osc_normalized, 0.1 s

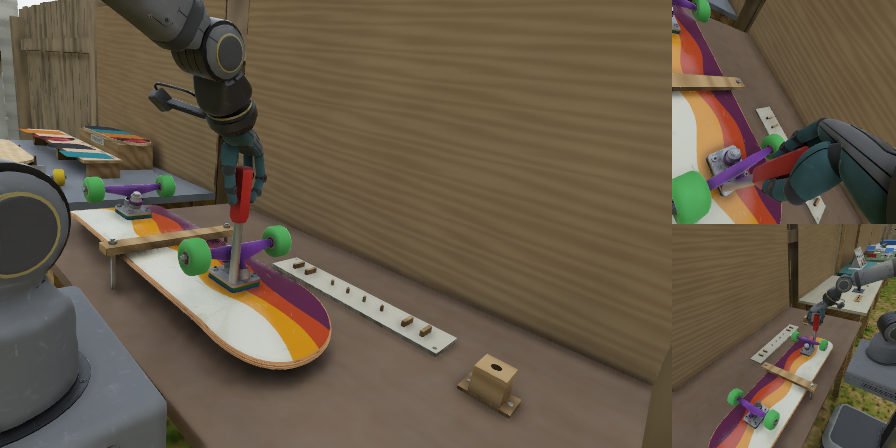R 368 97 234, -1 -1 -100, 92 38 -1, 23, tips 12 20 105, 18 55 105, 3 56 105. Base. Camera 33 -398 377, 72 64 -28, 68 -72 14

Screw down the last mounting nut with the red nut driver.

[-0.001, 0.004, 0.006, -0.013, 0.000, -0.331, 0.79, 0.000, 0.000, 0.000, 0.000, 0.000, 0.000, 0.000, 0.006, 0.006, 0.000, 0.000, 0.000]
